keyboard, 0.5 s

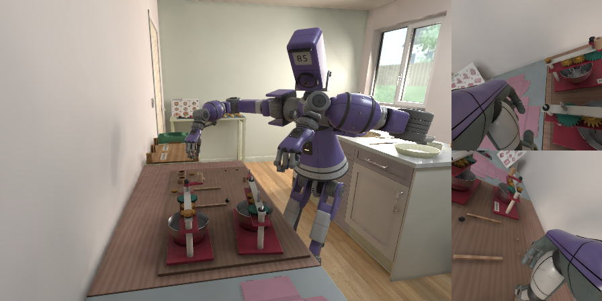R -159 376 1221, 0 100 -1, -39 0 -92, 36, tips 16 23 124, 24 73 125, 6 74 125, -10 40 66. L 190 269 707, 0 100 0, 75 0 66, 19, tips 16 -23 107, 17 -71 108, 6 -44 74, -10 -40 66. Base. Camera 542, 0 28 96, 100 0 0

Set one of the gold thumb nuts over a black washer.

R> a29 f61 w92 q14 thumb 0 1 0 index 0 1 0 middle 0 -1 0 ring 0 -1 0
